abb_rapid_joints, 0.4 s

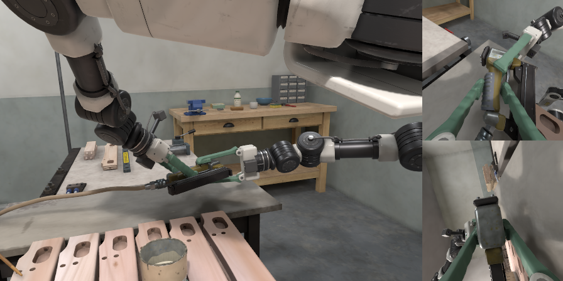R joints 73 -1 -56 62 -25 10 -57, 661 240 81, 29 95 -9, -7 -8 -99, 41. L joints -43 132 34 86 1 37 -101, 658 294 81, 19 -73 -66, -95 -30 5, 39. Torso joints 422. Camera -81 570 350, 88 -43 -22, -44 -90 -3
T_ROB_R: MoveAbsJ [73.2,-0.7,-55.8,61.9,-24.9,9.6,-56.6], vmax, fine, tool0;
T_ROB_R: g_MoveTo 40.8;
T_ROB_L: MoveAbsJ [-42.9,131.8,33.5,86.5,1.4,36.9,-101.1], vmax, fine, tool0;
T_ROB_L: g_MoveTo 39.1;
Set_torso [422.4];

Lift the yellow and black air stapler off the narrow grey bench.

T_ROB_R: MoveAbsJ [73.2,-0.5,-55.8,62.2,-25.1,9.5,-56.5], vmax, fine, tool0;
T_ROB_R: g_MoveTo 31.1;
T_ROB_L: MoveAbsJ [-42.9,131.7,33.5,86.7,1.5,36.6,-101.0], vmax, fine, tool0;
T_ROB_L: g_MoveTo 51.3;
